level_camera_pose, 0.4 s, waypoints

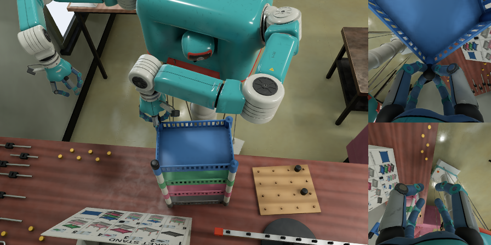R -434 754 626, 14 99 -7, 69 -5 73, 35, tips 0 -24 123, 24 0 123, 0 24 123, -24 0 123. L -128 744 486, -1 100 0, 10 0 -99, 17, tips 0 14 122, 15 0 122, 0 -16 122, -15 0 122. Base. Camera 1168, -5 85 53, 100 6 0
R392688407514599493569495573035t500500500i500500500m500500500r500500500 L468686371499600500510500401017t500500500i500500500m500500500r500500500 B500500500

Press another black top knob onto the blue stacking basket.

R392688407514599493569495573034i500500499m500499500 L468690371499600500510500401002t500469475i458500458m500541458r541500459
